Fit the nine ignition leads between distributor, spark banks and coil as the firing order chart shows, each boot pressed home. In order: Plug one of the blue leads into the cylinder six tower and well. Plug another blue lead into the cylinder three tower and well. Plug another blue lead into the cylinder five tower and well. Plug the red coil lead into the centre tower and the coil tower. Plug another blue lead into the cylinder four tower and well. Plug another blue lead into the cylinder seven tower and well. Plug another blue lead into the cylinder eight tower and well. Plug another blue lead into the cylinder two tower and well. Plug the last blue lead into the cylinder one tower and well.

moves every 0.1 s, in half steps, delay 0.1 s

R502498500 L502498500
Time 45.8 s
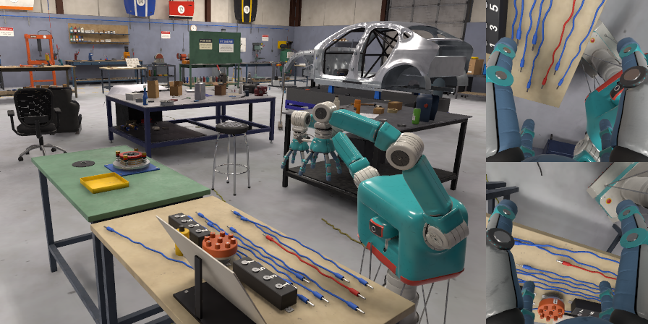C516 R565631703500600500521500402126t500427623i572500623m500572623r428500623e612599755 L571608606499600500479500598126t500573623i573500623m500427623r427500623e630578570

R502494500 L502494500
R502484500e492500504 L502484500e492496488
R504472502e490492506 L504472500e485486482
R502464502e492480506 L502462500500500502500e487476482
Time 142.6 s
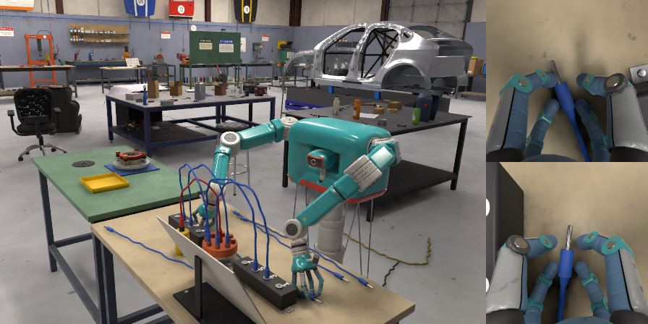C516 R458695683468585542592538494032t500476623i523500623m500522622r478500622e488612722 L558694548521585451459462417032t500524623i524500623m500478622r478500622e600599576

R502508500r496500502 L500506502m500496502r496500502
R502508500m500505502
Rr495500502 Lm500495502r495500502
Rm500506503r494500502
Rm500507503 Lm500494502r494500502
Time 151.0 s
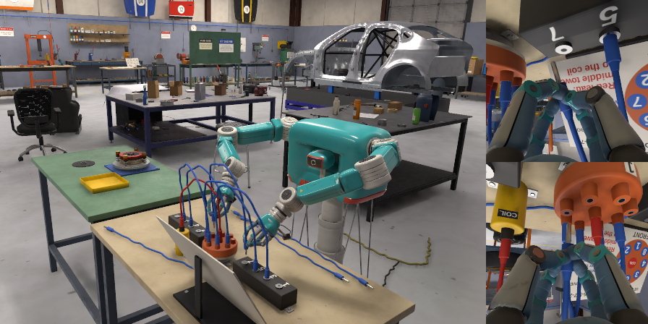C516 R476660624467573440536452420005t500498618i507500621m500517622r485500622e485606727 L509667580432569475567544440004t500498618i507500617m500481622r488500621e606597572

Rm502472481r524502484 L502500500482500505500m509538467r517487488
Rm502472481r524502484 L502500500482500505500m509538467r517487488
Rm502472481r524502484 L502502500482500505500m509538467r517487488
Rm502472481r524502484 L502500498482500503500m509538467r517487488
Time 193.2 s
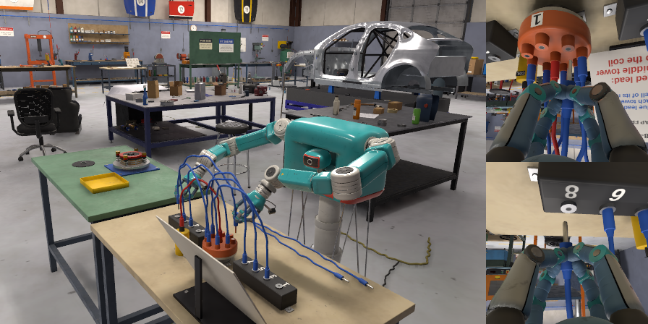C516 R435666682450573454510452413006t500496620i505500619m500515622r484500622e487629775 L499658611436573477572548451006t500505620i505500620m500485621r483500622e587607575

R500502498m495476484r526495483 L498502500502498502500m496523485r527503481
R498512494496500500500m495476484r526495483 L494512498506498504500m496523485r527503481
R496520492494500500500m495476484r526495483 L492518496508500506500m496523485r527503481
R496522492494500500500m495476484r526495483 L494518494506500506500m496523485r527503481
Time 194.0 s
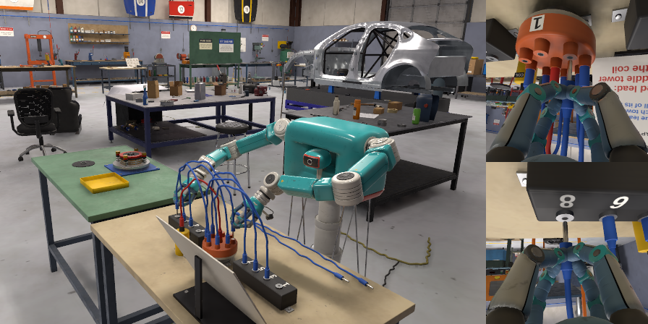C516 R434672680450571450510447416006t500496620i505500619m500515622r484500622e489633774 L497663610433572481571554454006t500505620i505500620m500485622r483500622e589612575

R502508500m495476484r526495483 L502508500m496523485r527503481
R502508502m495476484r526495483 L502508502m496523485r527503481
R502506502m495476484r526495483 L502506502m496523485r527503481
Rm495476485r526495483 L500502500m495523485r527504481
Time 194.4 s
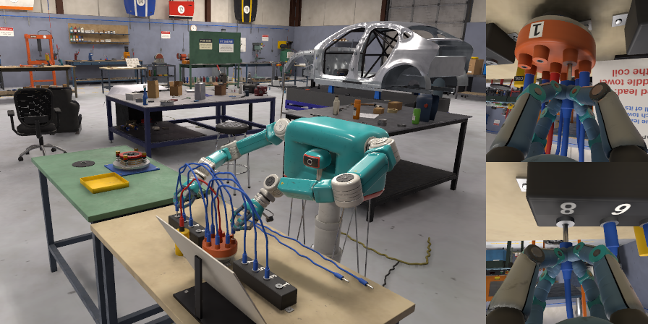C516 R434674680450571450510447416006t500496620i506500619m500515622r484500622e489634773 L497665610433572481571553454006t500505620i505500620m500485621r483500622e589614575

Rm495476484r526495483 Lm495523485r527504481
Rm495476484r526495483 Lm495523485r527504481
Rm495476484r526495483 Lm495523485r527504481
R502502500m495476485r526495483 L502502500m495523485r527504481
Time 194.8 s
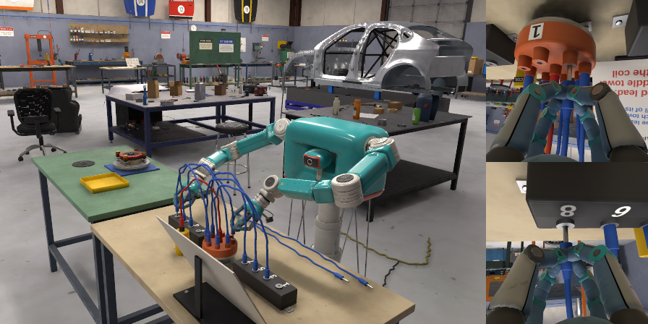C516 R434675680450571450510447416006t500496620i506500619m500515622r484500622e489634773 L497666610433572481571553454006t500505620i505500620m500485622r483500622e589614576

R502510500m495476485r526495483 L502510500m495523485r527504481
R500518502m495476484r526495483 L502516500m495523485r528504481
R500522502m495476484r526495483 L500522500t500485490i477500482m495524484r529504480
R500526500t500515489i477500481m495473481r529495479 L500528500t500483487i475500478m495528480r532504476
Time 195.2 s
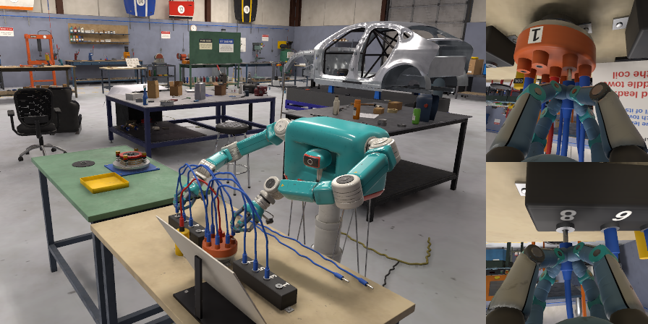C516 R434677680449570450510447416006t500496620i506500619m500515622r484500622e490635773 L497668610433571481570554454006t500505620i505500620m500485621r483500622e589615576

R498526498t500517486i474500477m495470477r532496475 L500526498t500481484i472500474m495531476r535504472
R500530500t500519484i471500474m496467474r535496472 L498532498t500480483i471500472m496532475r536504470
R498536500m496467474r535496472 L496538498i471500473m495532475r536504470
R496536498m496467474r535496472 L496530498m495531476r536504470
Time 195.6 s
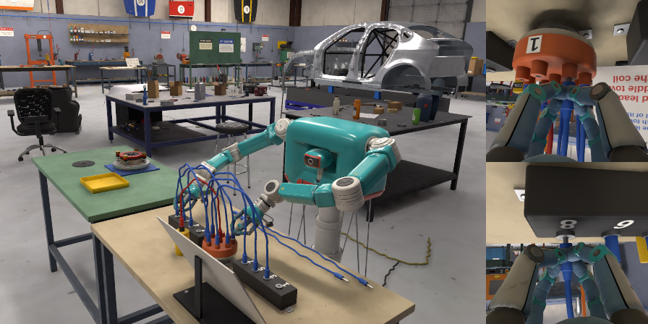C516 R434680680449569449511447416006t500496619i505500619m500515622r484500621e490637772 L497671610432571480570554454006t500505620i505500619m500486621r483500622e589618577

Rm496467474r535496472 L498520496502500498500t500480484m500533473r535500473
Rm500467473r534500473
hold
hold
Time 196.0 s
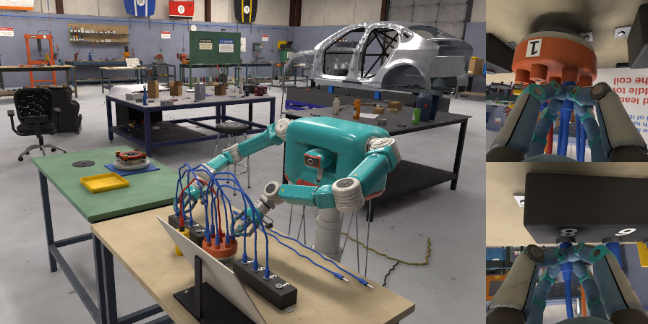C516 R434681680449569449511447416005t500496619i505500619m500515621r484500621e491638772 L497671610432571481570555454006t500505619i505500619m500486621r483500622e589619577

R498518498t500518485i473500475m500468474r533500474 Lt500481485i472500475m500532475r534500474
R500508500t500509494i485500490m500482490r518500490 L498510498t500490494i485500490m500517490r518500490
R502500500t500499500i499500500m500500501r501500500 L500502500t500501500i499500500m500500501r501500500
R502498500t500498500i501500500m500501500r499500500 L500500500t500502500i501500500m500499500r499500500e496490500
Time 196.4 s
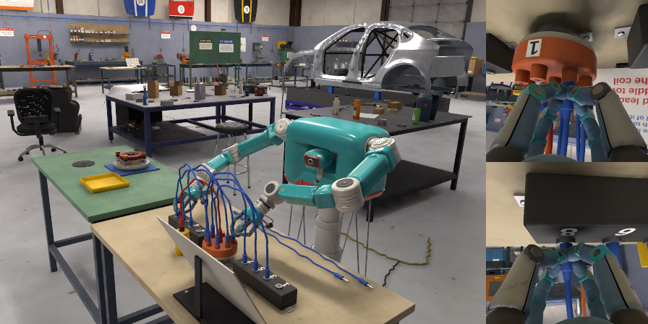C516 R434681680449570450511447416006t500496619i506500619m500515622r483500622e491637772 L497671610432571481570554454007t500505620i505500620m500485621r483500622e589618577

R502496502t500497500i502500500m500503500r498500500 L502498500t500503500i502500500m500498500r498500500e498492500
Rt500497499i503500499m500503499r498500499 Lt500503499i503500499m500497499r497500499
R502492502t500488501i511500501m500509500r492500500 L504494500t500511501i512500501m500491500r491500500
R512478512t500481502i519500502m500518500r482500500 L512484504t500519502i520500502m500482500r483500500
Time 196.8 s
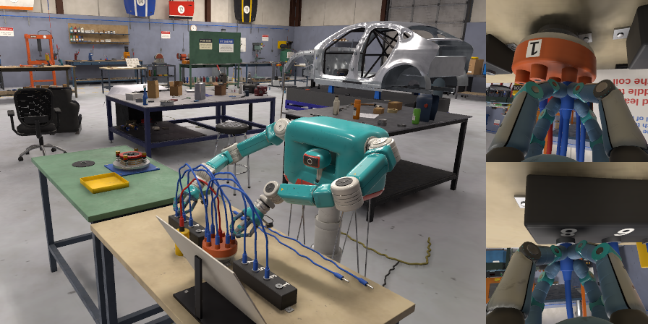C516 R434681680450571450510448415017t500490620i511500620m500520622r479500622e491637773 L497671610433572481571554454017t500511620i510500620m500480622r478500622e589617576

R525466523t500482503i518500503m500516501r482500501 L522472507t500518503i519500503m500480501r485500501
R537462533t500487502i514500502m500508501r491500501 L532468511t500512502i514500502m500490501r493500501
R545460541500498500500m500500501r501500500 L536466513t500506501m500500501r502500501
R559448546502492500500t500497501 L547466517
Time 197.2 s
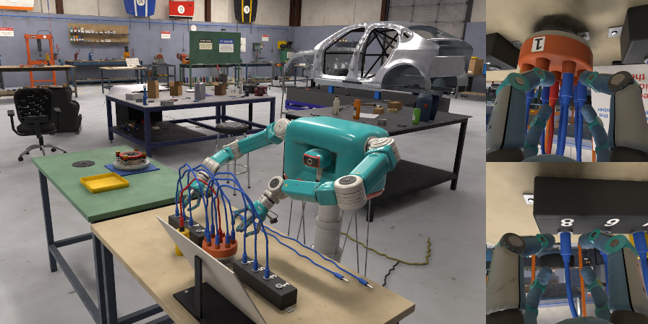C516 R440674685449570450510447416048t500472622i527500623m500534623r464500623e492634778 L502666612433572481571554454050t500528623i527500623m500465623r466500623e591615574

R573438544504482500500m500497500r504500500 L561468518500502498500i502500500m500504500
R573428520510468502500 L578480512500510494500
R566422492514456502500 L588496501498518488500e549474465
R559422476514450502500 L584516485497526482500m500501500
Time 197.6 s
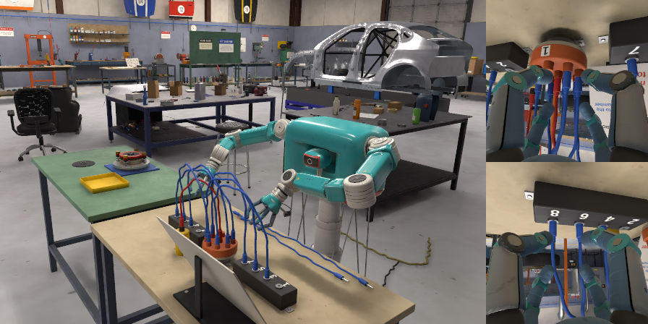C516 R456658691460573445529453417047t500470623i530500623m500531623r469500623e492618791 L519662614435574485570550449048t500530623i530500623m500469623r470500623e600610567

R555422476514448500500i501500500 L573530476497532478500
R555420476514448502500 L571538470497534476500
R557420476514448502500 L571536470497534476500
R555422476514448502500 L571536470497534476500
